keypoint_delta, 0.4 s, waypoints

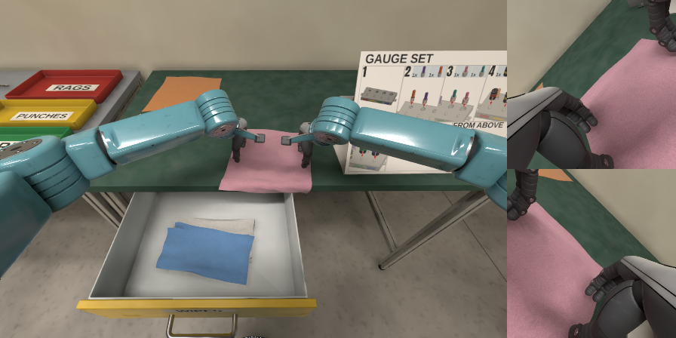R 141 434 431, 0 100 1, 6 -1 100, 46, tips 15 16 125, 21 77 126, 4 77 125. L -41 434 451, 0 100 0, -13 0 -99, 45, tips 15 -17 124, 21 -77 125, 4 -77 125. Base. Head 0 49. Camera 1312, 0 75 66, 100 0 0

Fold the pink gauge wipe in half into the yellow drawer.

R499515499500499504501499495t500499500i500500500m500500500 L500516500499500495499500505t500500500i500501500m500500500 B500500500
